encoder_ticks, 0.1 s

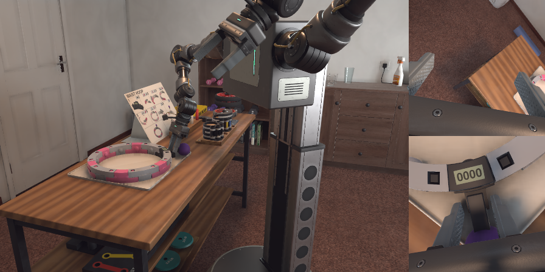R joints 56 76 -124 131 -1 -49 -89, 290 -385 45, 37 6 -93, 16 -99 0, 38. L joints 18 136 -7 144 -25 -1 -22, 419 376 522, 73 -16 -66, -3 -98 21, 110. Torso joints 782. Base. Camera 698 1062 597, -35 -88 -31, -93 37 0
2691,2912,637,3533,2031,1494,1031,38,2250,3591,1967,3685,1769,2038,1799,110,782,0,0,2048

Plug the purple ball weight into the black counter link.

2718,2932,644,3559,1982,1490,1058,70,2252,3590,1966,3685,1768,2038,1799,110,782,0,0,2048
